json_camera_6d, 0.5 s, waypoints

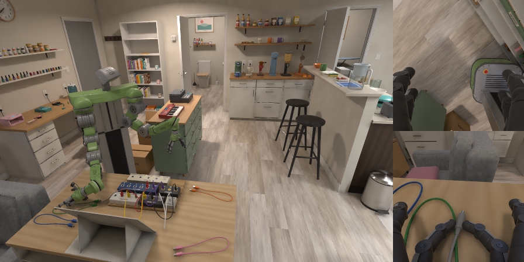R -832 446 1391, -86 43 25, 5 -42 91, 126, tips 18 -83 142, 18 82 143, -18 13 145, -18 -11 149. L -170 151 1856, 3 90 43, -80 28 -53, 126, tips 18 74 147, 18 -74 147, -18 -74 147, -18 74 147. Base. Camera 1775, -4 -90 -43
{"right": {"position": [-0.832, 0.446, 1.391], "rotation": [-0.499, -0.797, -0.340, 0.054, -0.420, 0.906], "gripper": 0.126, "thumb": [0.018, -0.083, 0.142], "index": [0.018, 0.082, 0.143], "middle": [-0.018, 0.013, 0.145], "ring": [-0.018, -0.011, 0.149]}, "left": {"position": [-0.170, 0.151, 1.856], "rotation": [0.598, 0.324, -0.733, -0.801, 0.281, -0.529], "gripper": 0.126, "thumb": [0.018, 0.074, 0.147], "index": [0.018, -0.074, 0.147], "middle": [-0.018, -0.074, 0.147], "ring": [-0.018, 0.074, 0.147]}, "base": [0.000, 0.000, 0.000]}

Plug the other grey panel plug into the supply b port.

{"right": {"position": [-0.832, 0.447, 1.393], "rotation": [-0.500, -0.794, -0.345, 0.051, -0.424, 0.904], "gripper": 0.126, "thumb": [0.018, -0.083, 0.143], "index": [0.018, 0.083, 0.143], "middle": [-0.018, -0.004, 0.144], "ring": [-0.018, -0.004, 0.146]}, "left": {"position": [-0.170, 0.151, 1.856], "rotation": [0.598, 0.323, -0.733, -0.801, 0.281, -0.529], "gripper": 0.126, "thumb": [0.018, 0.074, 0.147], "index": [0.018, -0.074, 0.147], "middle": [-0.018, -0.074, 0.147], "ring": [-0.018, 0.074, 0.147]}, "base": [0.000, 0.000, 0.000]}
